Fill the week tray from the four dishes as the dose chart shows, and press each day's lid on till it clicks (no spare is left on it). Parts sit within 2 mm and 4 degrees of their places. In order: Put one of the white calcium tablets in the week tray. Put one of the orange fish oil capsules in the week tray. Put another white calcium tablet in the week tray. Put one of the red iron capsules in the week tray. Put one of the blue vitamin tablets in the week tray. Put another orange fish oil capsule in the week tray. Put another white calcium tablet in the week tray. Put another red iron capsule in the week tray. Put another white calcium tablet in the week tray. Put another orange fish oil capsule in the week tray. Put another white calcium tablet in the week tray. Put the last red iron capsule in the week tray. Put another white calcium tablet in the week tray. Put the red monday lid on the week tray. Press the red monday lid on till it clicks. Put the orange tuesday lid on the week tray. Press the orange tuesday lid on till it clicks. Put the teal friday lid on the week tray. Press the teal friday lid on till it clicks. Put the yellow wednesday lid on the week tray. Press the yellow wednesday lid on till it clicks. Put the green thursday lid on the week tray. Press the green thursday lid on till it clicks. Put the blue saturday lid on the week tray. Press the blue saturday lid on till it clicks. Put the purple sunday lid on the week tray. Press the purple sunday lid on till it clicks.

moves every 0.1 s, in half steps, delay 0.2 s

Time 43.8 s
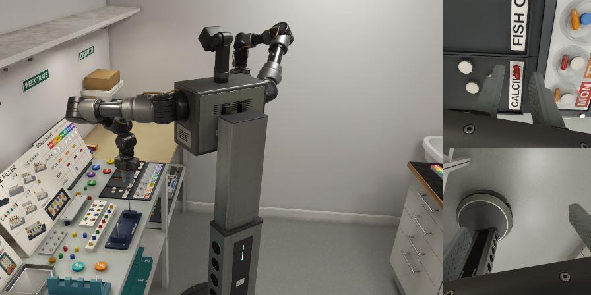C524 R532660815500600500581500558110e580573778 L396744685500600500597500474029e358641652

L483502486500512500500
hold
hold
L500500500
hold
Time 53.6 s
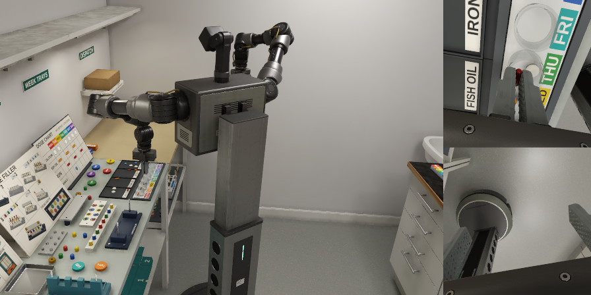C524 R533661815500600500581500558110e580573778 L414745712500600500600500492006e371645680

hold
hold
L500500500500500500508
hold
hold
hold
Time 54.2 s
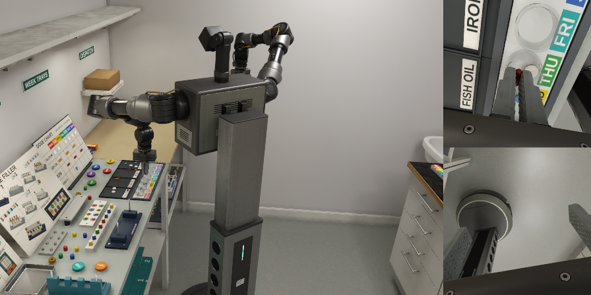C524 R533661815500600500581500558110e580573778 L414745712500600500600500494006e371646680

hold
hold
hold
hold
L496492495500500500515
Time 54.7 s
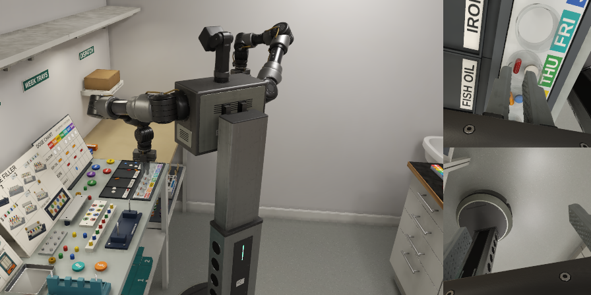C524 R533661815500600500581500558110e580573778 L414745712500600500600500494014e371646680

L489486491
L468486475
L447492459
L431498446
L426502440
L423506437
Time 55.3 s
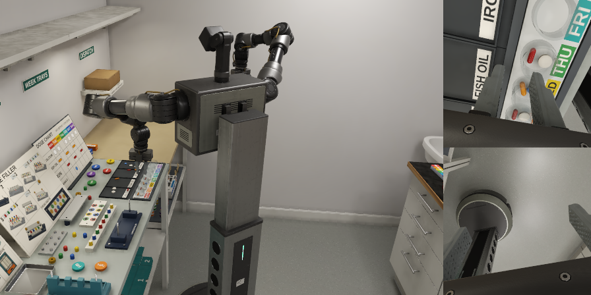C524 R533661815500600500581500558110e580573778 L408743707500600500600500494029e367644673

L424506438e465488412
L426506440e470484415
L431504446
L446504454
L460502468
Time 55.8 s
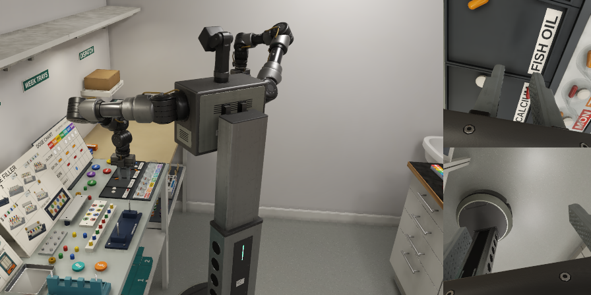C524 R532661815500600500581500558110e580573778 L389744692500600500600500494029e358641651

L479502484
hold
L500500500
hold
hold
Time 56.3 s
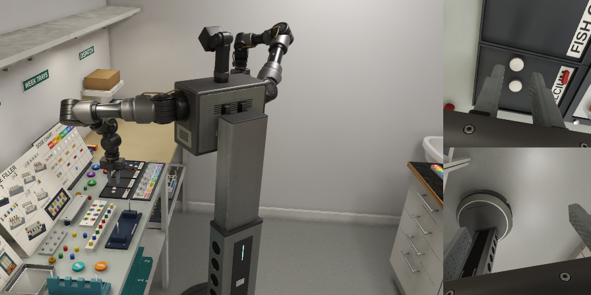C524 R532661815500600500581500558110e580573778 L380745685500600500600500494029e356640641

L500518500
L498536501
L499540498
L498530501
L500520500
